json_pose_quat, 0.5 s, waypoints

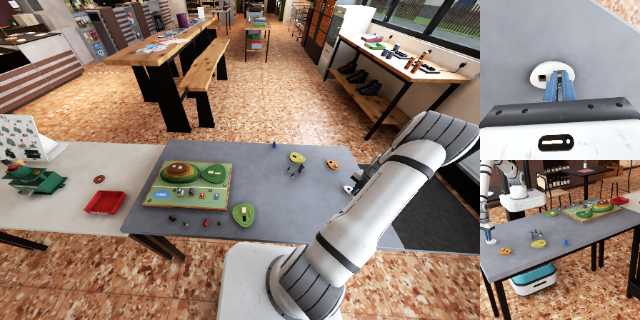R 479 -394 25, 0 0 -100, -85 -52 0, 7. Base. Camera 2 157 746, 67 6 -74, 9 -100 0
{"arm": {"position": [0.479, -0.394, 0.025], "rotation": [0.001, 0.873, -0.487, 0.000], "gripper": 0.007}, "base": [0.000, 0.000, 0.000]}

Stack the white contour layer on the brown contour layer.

{"arm": {"position": [0.481, -0.349, 0.087], "rotation": [0.000, 0.885, -0.466, 0.002], "gripper": 0.000}}
